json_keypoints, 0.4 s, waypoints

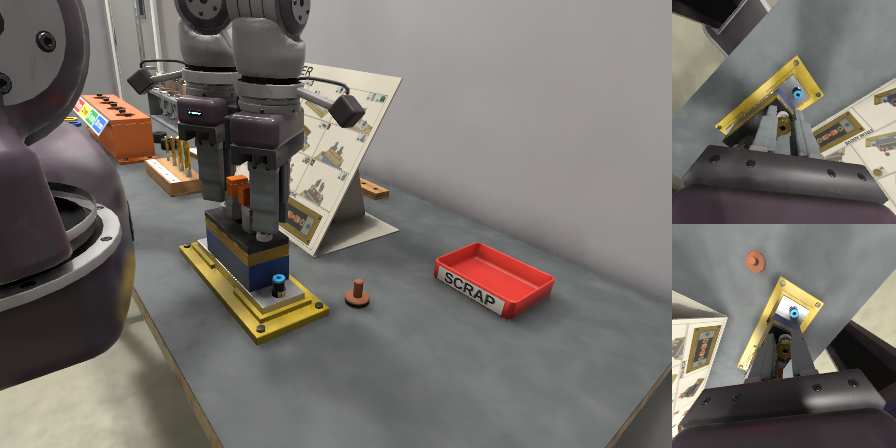R 304 -53 120, 0 0 -100, -76 -65 0, 22. L 290 65 119, 0 1 -100, 75 66 1, 22. Base. Camera 90 -442 317, 57 71 -42, 80 -60 6
{"right": {"points": [303.3, -52.7, 239.6, 319.5, -39.2, 119.6, 287.6, -66.4, 119.6]}, "left": {"points": [289.7, 63.9, 239.4, 305.3, 79.1, 119.6, 273.7, 51.4, 119.3]}, "base": [0.0, 0.0, 0.000]}

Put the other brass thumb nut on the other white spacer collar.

{"right": {"points": [303.3, -52.8, 235.0, 311.1, -46.3, 115.0, 295.9, -59.3, 115.0]}, "left": {"points": [289.7, 63.8, 235.1, 297.1, 71.5, 115.1, 282.0, 58.4, 115.0]}}
